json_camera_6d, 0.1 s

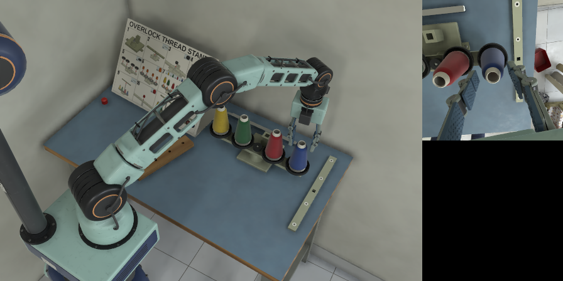R 286 4 1506, 1 66 75, 92 29 -27, 54. Base. Camera 2083, -1 -66 -75
{"arm": {"position": [0.286, 0.004, 1.506], "rotation": [0.395, -0.690, 0.607, 0.919, 0.291, -0.267], "gripper": 0.054}, "base": [0.000, 0.000, 0.000]}

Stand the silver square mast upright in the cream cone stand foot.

{"arm": {"position": [0.280, -0.019, 1.490], "rotation": [0.395, -0.689, 0.608, 0.919, 0.292, -0.266], "gripper": 0.054}, "base": [0.000, 0.000, 0.000]}
